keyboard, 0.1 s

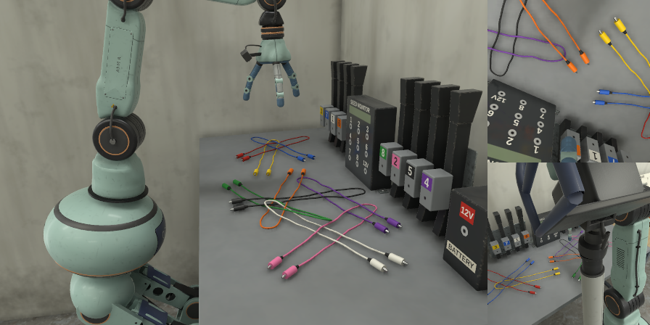R 72 184 1040, 0 100 0, -12 0 99, 142, tips 0 -82 147, 71 41 147, -71 41 147. Base. Camera 447, -2 33 94, 100 6 0

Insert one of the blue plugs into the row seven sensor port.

> f9
